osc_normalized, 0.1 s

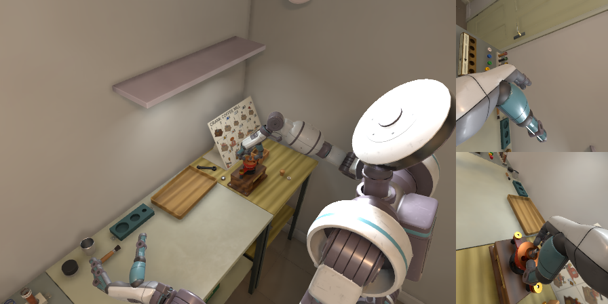R 672 -316 956, 0 0 -100, 70 71 0, 26, tips 24 26 133, 25 91 135, 8 54 93. L 540 543 1252, 88 -47 11, -47 -80 36, 119, tips 21 14 152, 30 -130 154, 6 -130 154. Base. Camera 38 754 2001, 46 -63 -63, -79 -62 4

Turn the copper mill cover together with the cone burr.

[0.000, 0.000, 0.000, 0.000, 0.000, 0.000, 0.69, 0.000, 0.006, 0.000, 0.000, 0.000, 0.000, 0.000, 0.000, 0.000, 0.000, 0.000, 0.000, 0.000, 0.000, 0.000, -1.00, 0.000, 0.000, 0.000, 0.000, 0.000, 0.000, 0.000, 0.000, 0.000, 0.000, 0.000, 0.000]
